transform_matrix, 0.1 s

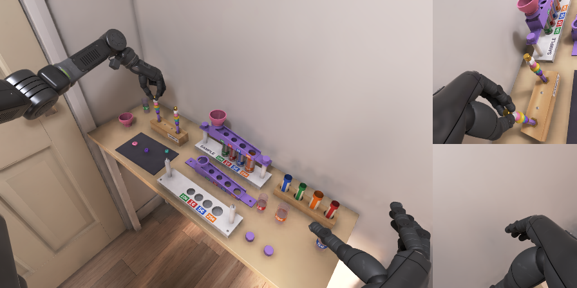R 470 -213 337, 58 76 -29, 81 -53 24, 96, tips 15 -12 123, 21 106 124, 4 106 125, -13 107 122, -28 104 102. L 521 536 159, 0 0 -100, -84 54 0, 2, tips 15 -39 124, 24 -54 125, 5 -57 124, -9 -40 58, -21 -40 53. Base. Camera 189 -222 659, 47 56 -68, 77 -64 2
right matrix: -0.031 0.814 0.580 0.470 0.374 -0.529 0.762 -0.213 0.927 0.241 -0.288 0.337; gripper: 0.096; thumb: 0.015 -0.012 0.123; index: 0.021 0.106 0.124; middle: 0.004 0.106 0.125; ring: -0.013 0.107 0.122; little: -0.028 0.104 0.102
left matrix: -0.537 -0.844 -0.003 0.521 -0.844 0.537 -0.003 0.536 0.004 0.001 -1.000 0.159; gripper: 0.002; thumb: 0.015 -0.039 0.124; index: 0.024 -0.054 0.125; middle: 0.005 -0.057 0.124; ring: -0.009 -0.040 0.058; little: -0.021 -0.040 0.053
base: 0.000 0.000 0.000

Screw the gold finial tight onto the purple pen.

right matrix: -0.031 0.814 0.580 0.471 0.372 -0.529 0.762 -0.214 0.928 0.239 -0.287 0.336
left matrix: -0.701 -0.714 -0.005 0.522 -0.714 0.701 -0.003 0.535 0.006 0.001 -1.000 0.160; gripper: 0.000; thumb: 0.016 -0.049 0.121; index: 0.023 -0.049 0.123; middle: 0.005 -0.051 0.122; ring: -0.010 -0.041 0.056; little: -0.021 -0.041 0.051
